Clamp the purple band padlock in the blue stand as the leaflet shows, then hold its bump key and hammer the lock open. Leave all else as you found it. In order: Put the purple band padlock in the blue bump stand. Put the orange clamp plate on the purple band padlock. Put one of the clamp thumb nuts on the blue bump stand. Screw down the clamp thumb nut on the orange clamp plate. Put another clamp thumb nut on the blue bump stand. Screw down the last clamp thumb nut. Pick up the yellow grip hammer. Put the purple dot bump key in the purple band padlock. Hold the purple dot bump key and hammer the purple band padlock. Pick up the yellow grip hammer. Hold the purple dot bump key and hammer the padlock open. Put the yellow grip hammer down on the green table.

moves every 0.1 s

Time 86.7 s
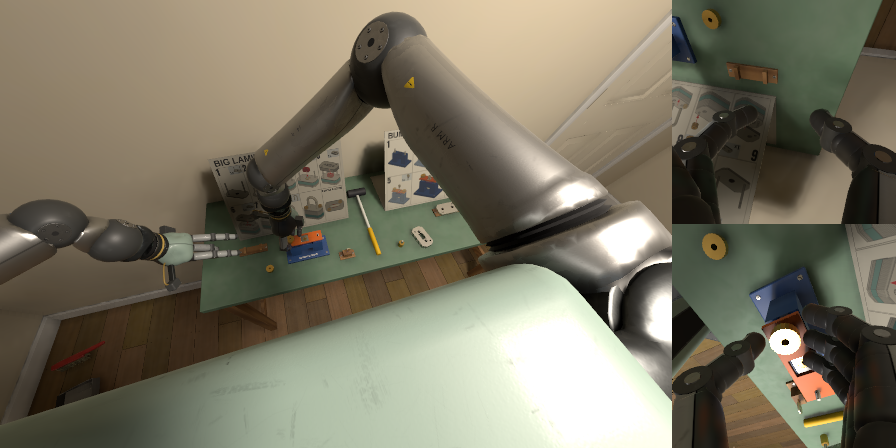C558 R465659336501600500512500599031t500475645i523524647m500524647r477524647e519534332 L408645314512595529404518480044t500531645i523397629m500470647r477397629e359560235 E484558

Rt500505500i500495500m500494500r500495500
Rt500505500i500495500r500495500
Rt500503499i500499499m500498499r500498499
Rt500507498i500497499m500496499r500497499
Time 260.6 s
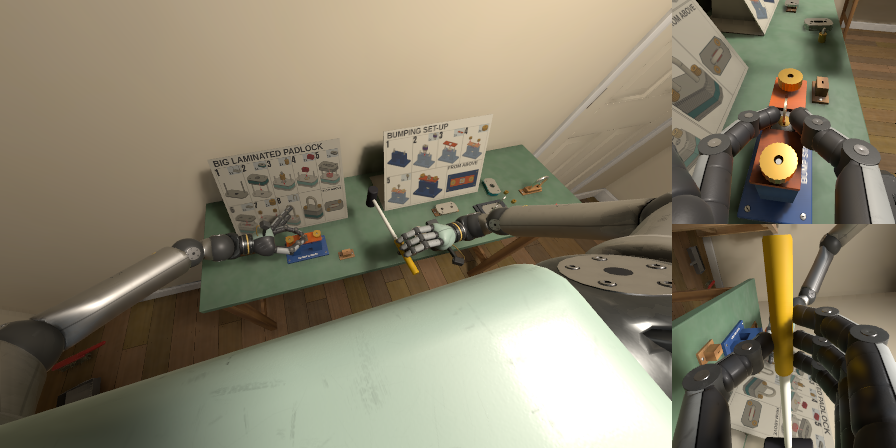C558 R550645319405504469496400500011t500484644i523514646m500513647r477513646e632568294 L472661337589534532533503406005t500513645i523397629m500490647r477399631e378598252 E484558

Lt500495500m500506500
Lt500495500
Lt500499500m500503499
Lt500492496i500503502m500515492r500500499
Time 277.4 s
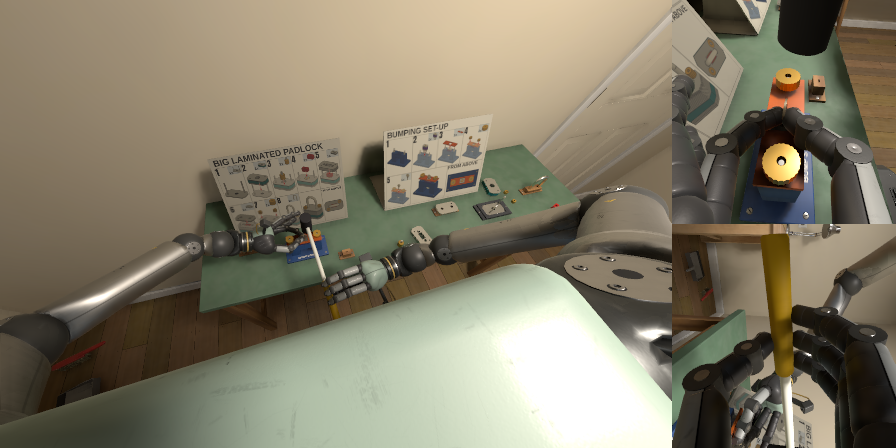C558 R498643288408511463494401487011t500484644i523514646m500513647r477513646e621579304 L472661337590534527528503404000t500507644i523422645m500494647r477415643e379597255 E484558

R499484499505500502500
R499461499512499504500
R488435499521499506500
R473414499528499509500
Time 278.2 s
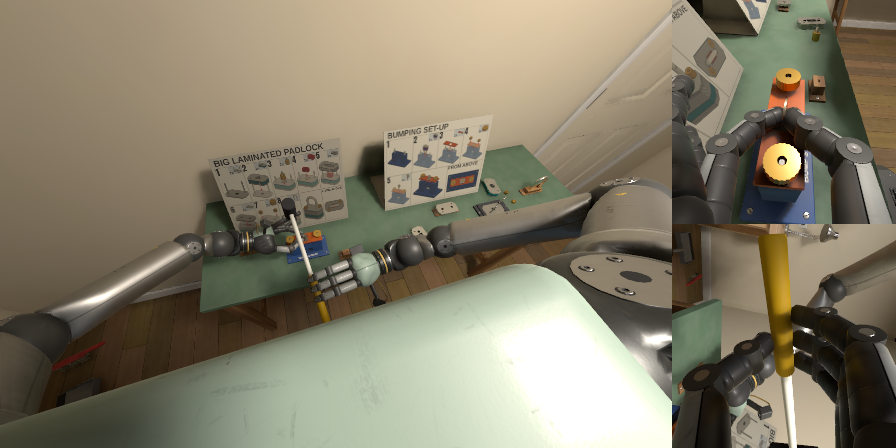C558 R492635288408512463496402479011t500484644i523513646m500513647r477513646e622576305 L472661337590534527528503404000t500507644i523422645m500494647r477415643e380597255 E484558

R522598510468500489500e472544506
R522559507481500493500e486523501
R522479501507500502500e520477491
R524420497526501508500i500494498r500482493e545440478
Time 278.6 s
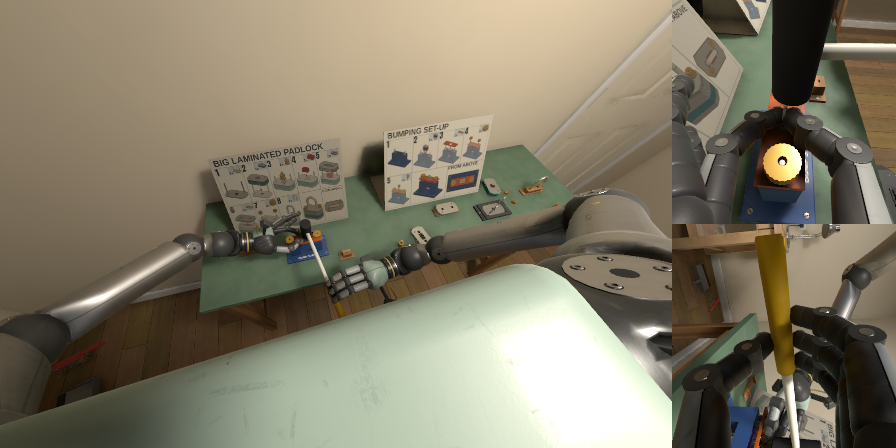C558 R502645290408510462493401490011t500484644i523514646m500513647r477512646e619582305 L472661337590534527528503404000t500507644i523422645m500494647r477415643e380597254 E484558

R512433494521501506500i500491496r500487494
R488500492500500500500i500487495r500491496
R478533495490499497500
R485523498492499498500
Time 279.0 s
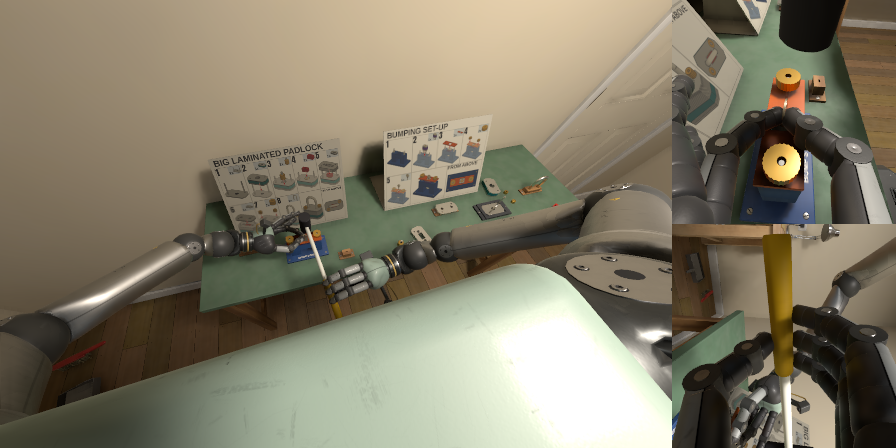C558 R498643289408511462494401488011t500484644i523514646m500513647r477513646e622578304 L472661337590534527528503404000t500507644i523422645m500494647r477415643e380597255 E484558

hold
hold
hold
hold
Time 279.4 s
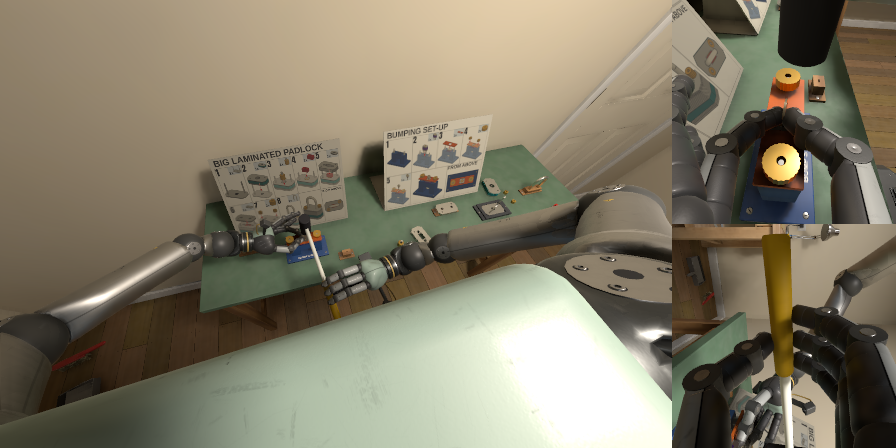C558 R498643288408511462493401489011t500484644i523514646m500513647r477513646e621579305 L472661337590534527528503404000t500507644i523422645m500494647r477415643e379597255 E484558

R499476499510501502500
R496449498519501505500
R483425498526500508500
R472420498527500509500
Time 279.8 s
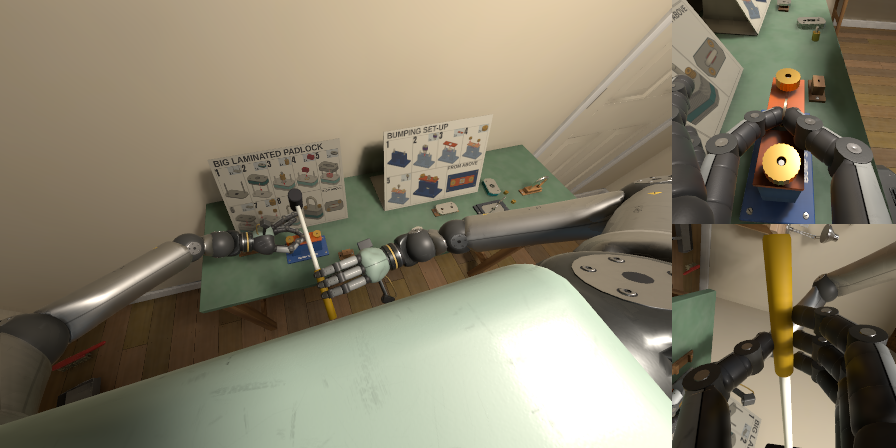C558 R493619289407513466501408461011t500484644i523514646m500513647r477513646e626570301 L472661337590534527528503404000t500507644i523422645m500494647r477415643e379597255 E484558

R481477496508500503500e494500509
R497549494485500495500e483523514 Lt500481489m500534477
R511588501472500491500i500490496r500487495e477537512
R520599507467500489500e473542509
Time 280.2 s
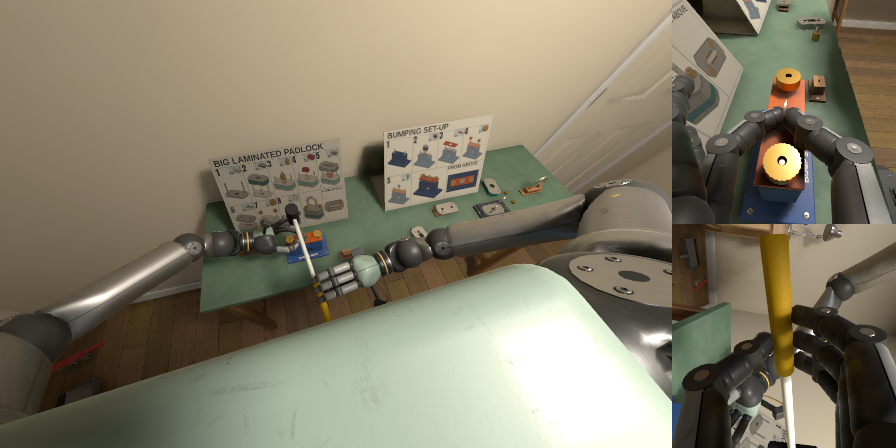C558 R493640289408512463493402483011t500484644i523514646m500513647r477513646e621577306 L472661337590534527528503404000t500507644i523422645m500494647r477415643e380597255 E484558

R523592510470500489500e473541505
R522522504493500497500i500488495r500490496e501503497 L500499500501507500500
R522445499518501505500i500493497r500483494e535456485 L500499501501514500500
R519415496527501508500 L500499502500516500500
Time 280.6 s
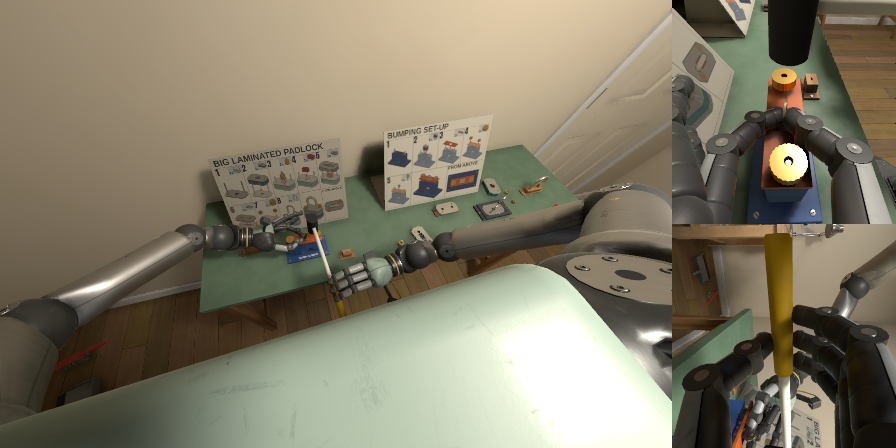C558 R503640290408513464493402484011t500484644i523514646m500513647r477512646e622577304 L472661337593534516515504401000t500508644i523422645m500495647r477415643e381595260 E484558

R501464493512500504500i500488495r500490496 L500499501500510500500
R482522492493499498500 L500499500500504500500
R481531495490499497500
R491512498496500499500
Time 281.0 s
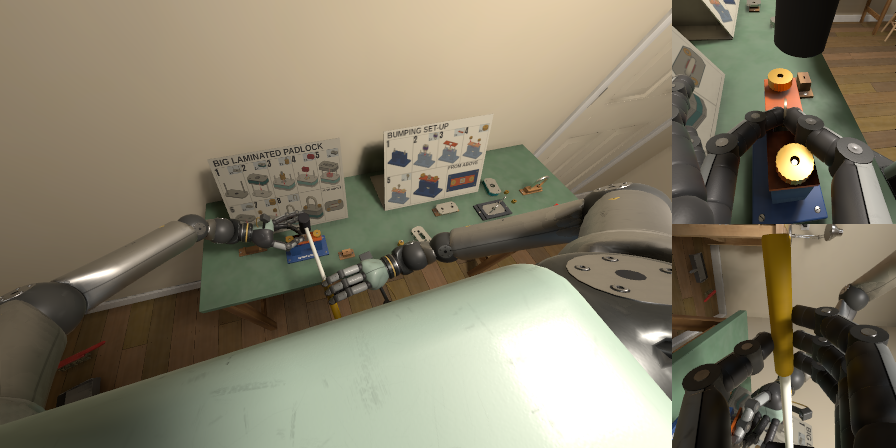C558 R498643288408512463492401487011t500484644i523514646m500513647r477513646e622577304 L472661338594534510509503400000t500508644i523422645m500495647r477415643e384593266 E484558

hold
hold
hold
hold
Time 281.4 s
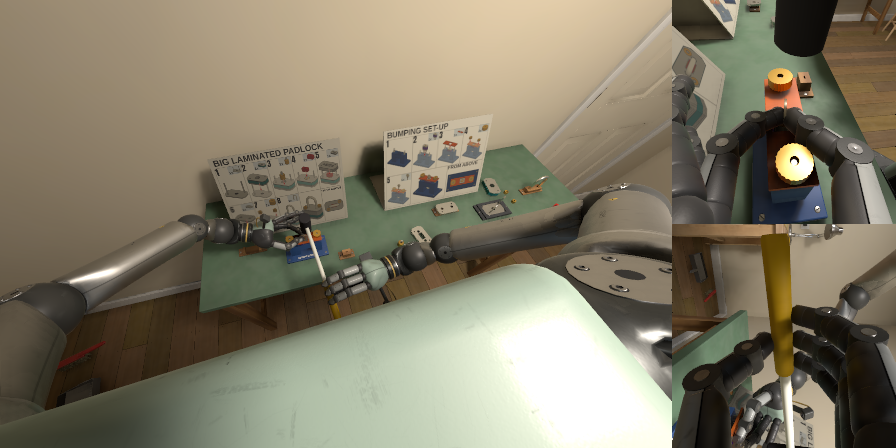C558 R498643288408512463492401487011t500484644i523514646m500513647r477513646e622578304 L472661338594534510509504401000t500508644i523422645m500495647r477415642e383593266 E484558

R498477499508500503500 L501500495500484500500e487510467
R495450498516500507500 L501500493500470500500
R482424498525500510500 L500499493500477500500t500479488m500531479
R473422498526500509500 L499499496500491500500
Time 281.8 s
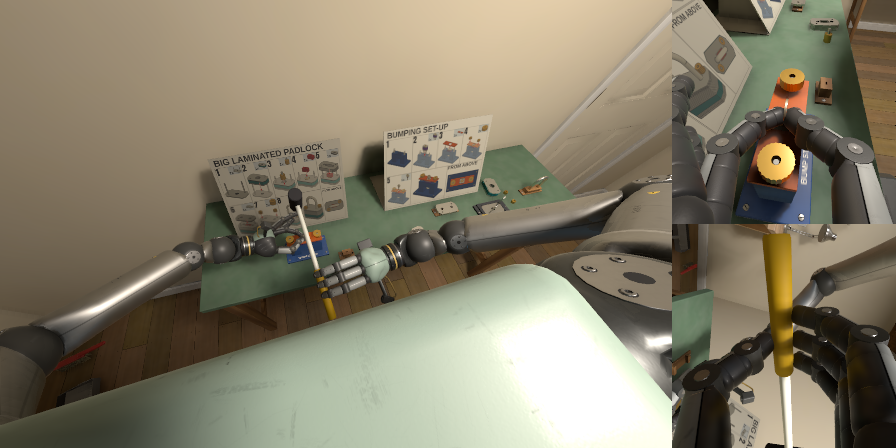C558 R493619289407512466502408461011t500484644i523514645m500513647r477513646e626570302 L472661338587534536537504407000t500508644i523422645m500495647r477415642e378599251 E484558

R483479497507500503500e494499509
R498547496485500496500
R511588501472500491500i500491497r500487495
R518600506467500489500
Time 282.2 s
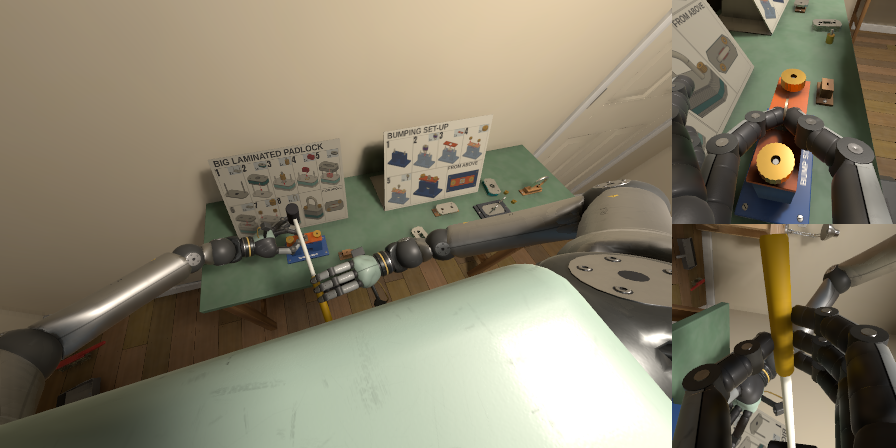C558 R493640289408511463495401484011t500484644i523514646m500513647r477513646e621577305 L472661337586534537538503408000t500508644i523422645m500495647r477415642e378599249 E484558

R521593509469500489500e472542506
R521523504492501497500e500502499
R521444499519501505500i500494498r500482493
R519415495528501508500
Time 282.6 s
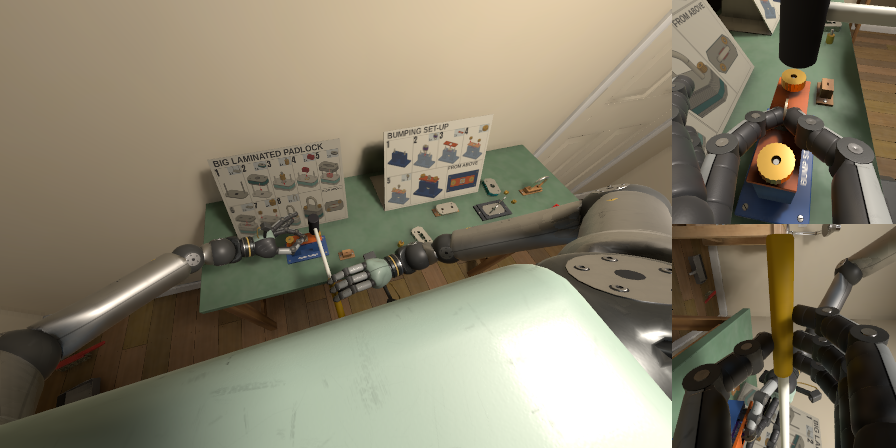C558 R503640290407511464494401485011t500484644i523515646m500513647r477512646e622578304 L472661337587534537538503408000t500508644i523422645m500495647r477415642e378599249 E484558

R500464492512500504500i500487495r500491496
R482523493493499498500
R481532496489499497500
R491513499 Lt500480489m500533477
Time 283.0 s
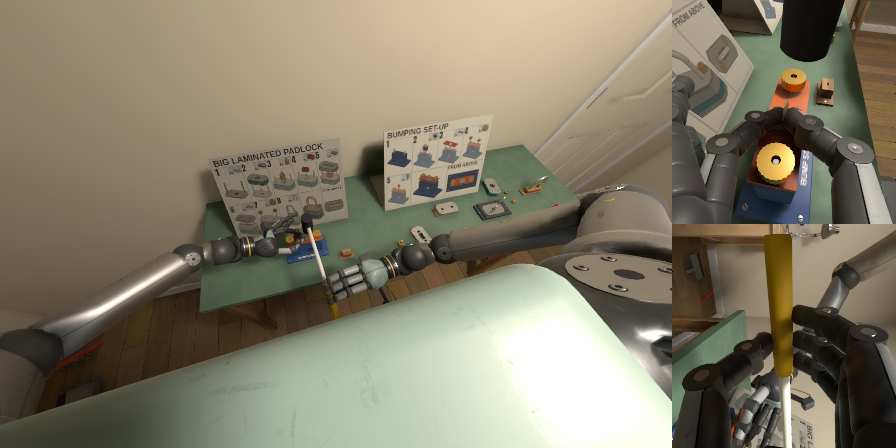C558 R498643288408510463493401489011t500484644i523514646m500513647r477513646e621579304 L472661337587534537538503408000t500508644i523422645m500495647r477415642e378599249 E484558

hold
hold
hold
hold
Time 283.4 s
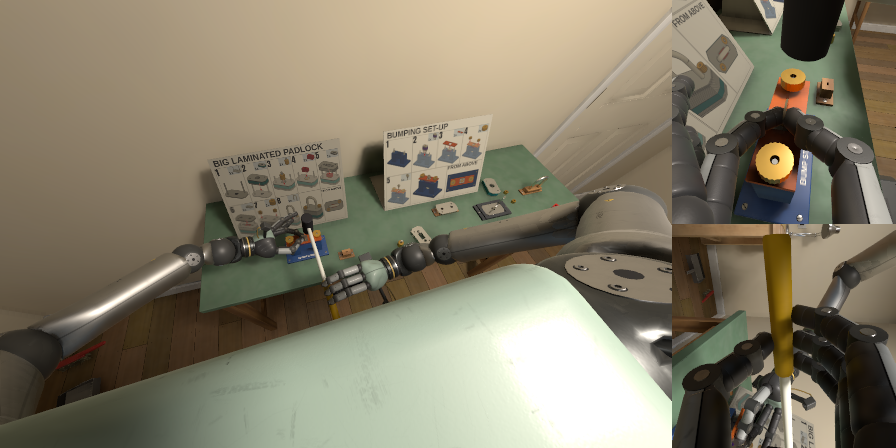C558 R498643288408511463493401488011t500484644i523514646m500513647r477513646e621579305 L472661337586534537538504408000t500508644i523422645m500495647r477415642e378599249 E484558

R500476499509499502500
R497449498519498504500
R482423498527498508500e514467497
R468421497527499509500e503477506
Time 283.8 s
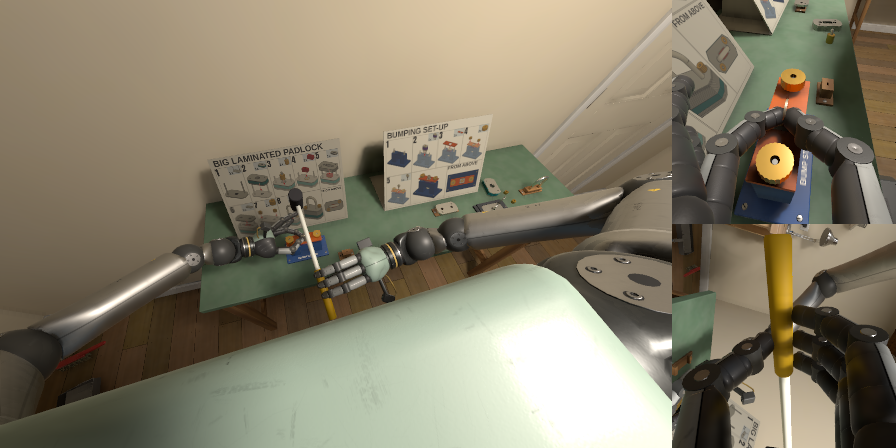C558 R493619289407514465502408460011t500484644i523514646m500513647r477513646e626569303 L472661337586534537538504408000t500508644i523422645m500495647r477415642e378599249 E484558

R477478495508499503500
R496547494485500495500
R512586501472500491500i500490497r500487495
R522598507468500489500
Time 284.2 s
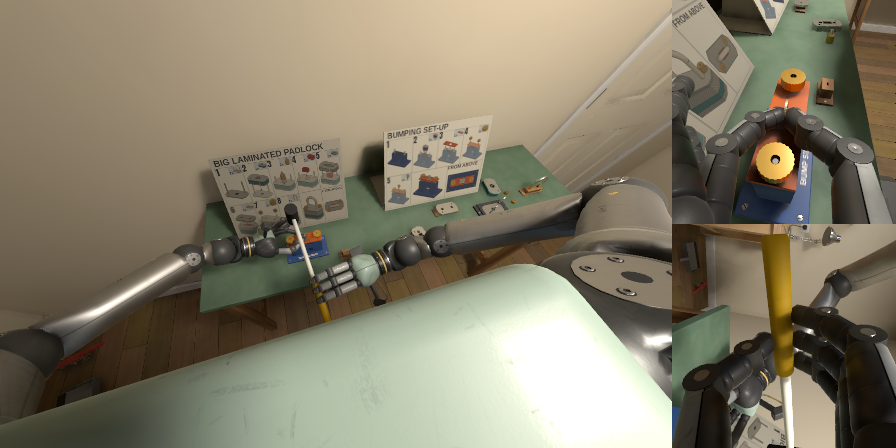C558 R493640288409512461494402483011t500484644i523514646m500513647r477513646e620577307 L472661337586534537538503408000t500508644i523422645m500495647r477415642e378599249 E484558

R525594511469500489500e473541505
R525529506491501497500i500488495r500490496e499504499
R526451500516501505500i500493497r500484494
R523413496528500508500
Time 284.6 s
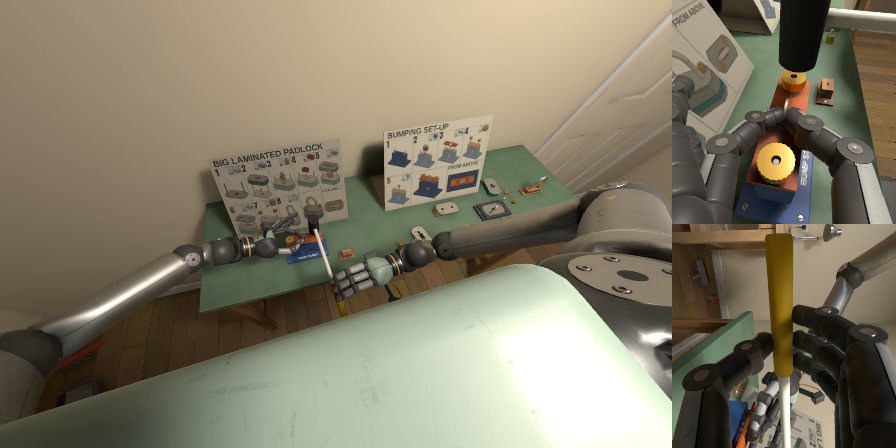C558 R504641291408512462494401485011t500484644i523514646m500513647r477512646e621578304 L472661337587534537538503408000t500508644i523422645m500495647r477415642e378599249 E484558

R502457492514500503500i500488495r500490496
R478520491494500497500
R477532495489499497500
R489514499
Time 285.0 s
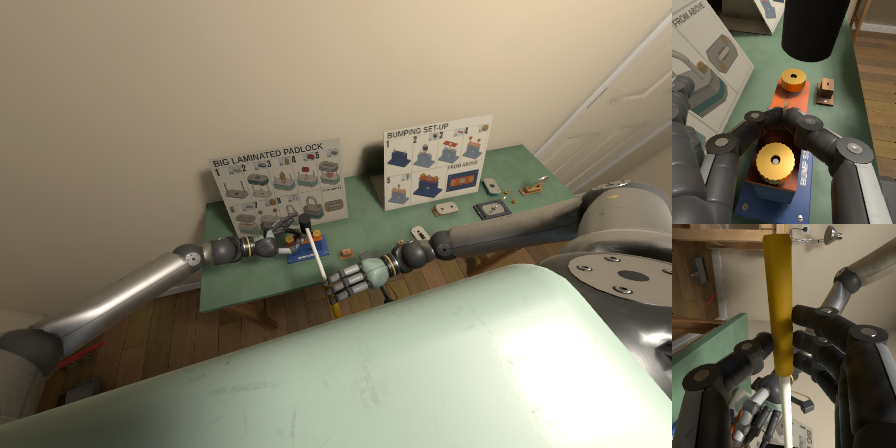C558 R499643288409512460492401487011t500484644i523514646m500513647r477513646e621577305 L472661337587534537538503408000t500508644i523422645m500495647r477415642e378599249 E484558

hold
R501499497
hold
hold
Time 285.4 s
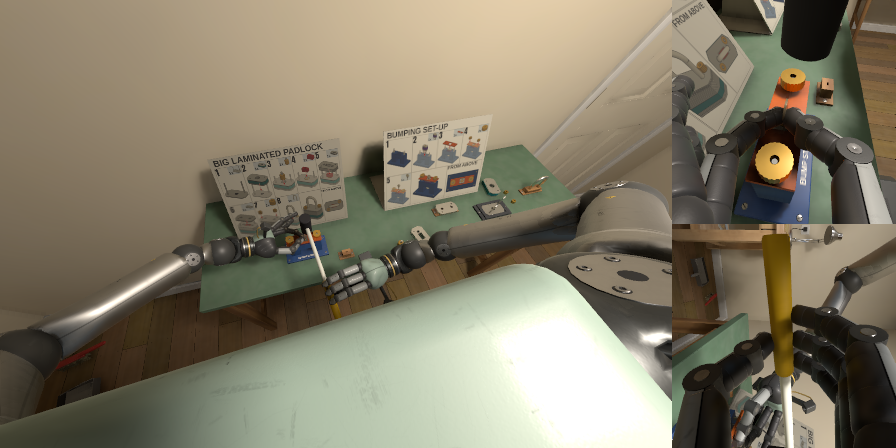C558 R499643289409512461492401487011t500484644i523514646m500513647r477513646e621578305 L472661337586534537538504408000t500507644i523422645m500495647r477414642e378599249 E484558

R498476499508501503500
R495449498517501506500
R481424498525500508500e513469496
R469421497526499508500
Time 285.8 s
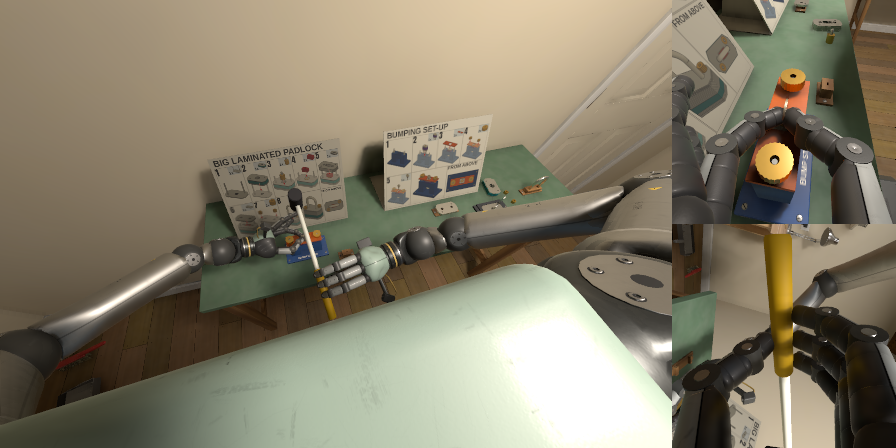C558 R493619289408514465501408461011t500484644i523514646m500513647r477513646e626569303 L472661337586534537538504408000t500507644i523422645m500495647r477414642e378599249 E484558

R478479494508499503500
R496548494485500495500
R512588501471501491500i500491497r500487495
R521597508468501490500e474541509
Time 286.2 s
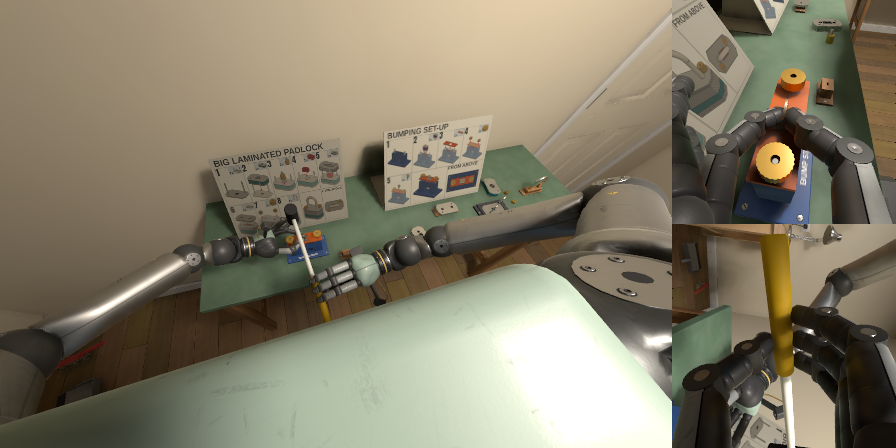C558 R493640288409513462493402483011t500484644i523514646m500513647r477513646e620576307 L472661337586534537538503408000t500507644i523422645m500495647r477414642e378599249 E484558

R524593510470500490500e472540507 L500499498500501500500
R525530506490500496500i500488496r500490496 L500499500500510500500
R526451500516500504500i500493498r500484494 L499500502500520500500
R523415496528500508500i500495499r500482493 L499499503500524500500
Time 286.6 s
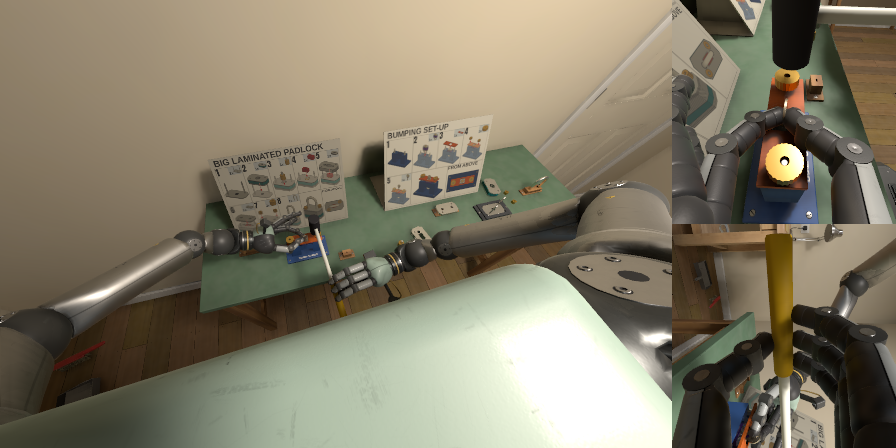C558 R504641291409513461493401485011t500484644i523515647m500513647r477512646e621577305 L472661337592534520520504402000t500508644i523422645m500495647r477414642e380597256 E484558

R503457493514500505500i500488496m500486494r500490496 L500499502500517500500
R480521491494500498500 L500499501500507500500
R477532494490500497500 L499499500
R488513498
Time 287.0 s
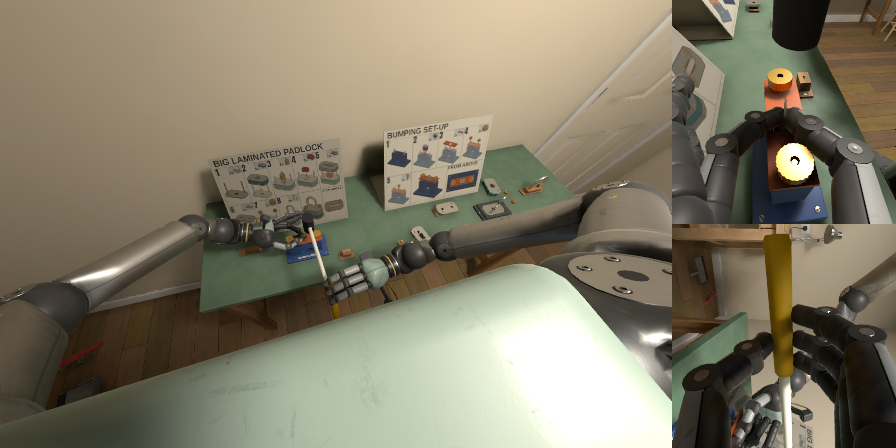C558 R499643288409512461492401487011t500484644i523514647m500513647r477513646e621577305 L472661338594534509509503400000t500508644i523422645m500495646r477414642e384594266 E484558

hold
hold
hold
R499500499500500500500
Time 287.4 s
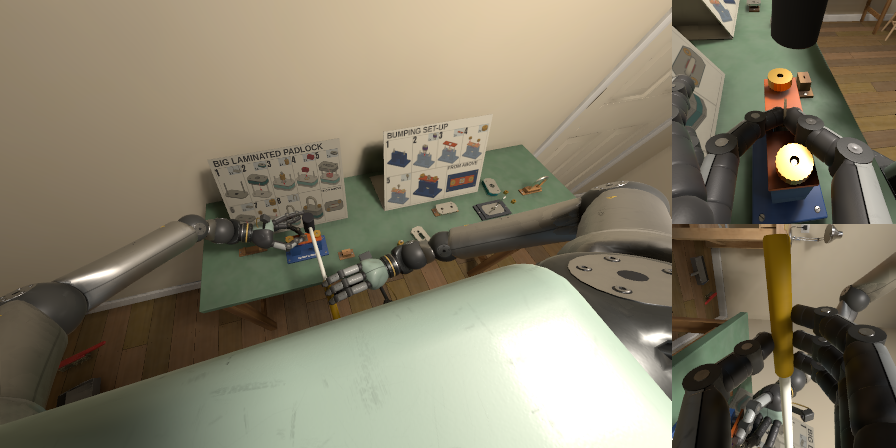C558 R499643288409512461492401487011t500484644i523514647m500513647r477512646e621578305 L472661338594534510509504400000t500508644i523422645m500495646r477414642e384594266 E484558

R499500499 L500499498500495500500
L501499496500485500500
L500499495500482500500
hold
